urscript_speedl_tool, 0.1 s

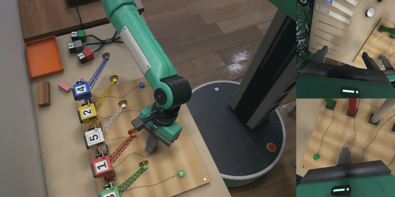R -7 733 266, -27 90 -34, -77 1 64, 0. L 72 607 24, 0 100 0, -55 0 84, 110. Camera 759, -1 86 51, 100 2 0

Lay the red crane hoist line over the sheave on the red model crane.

speedl(in_tool([0.021, 0.001, -0.064, -0.20, -0.05, 0.46]), a=5) # right
rq_move(255) # right
speedl(in_tool([0.000, 0.000, 0.000, 0.00, 0.00, 0.00]), a=5) # left
rq_move(0) # left
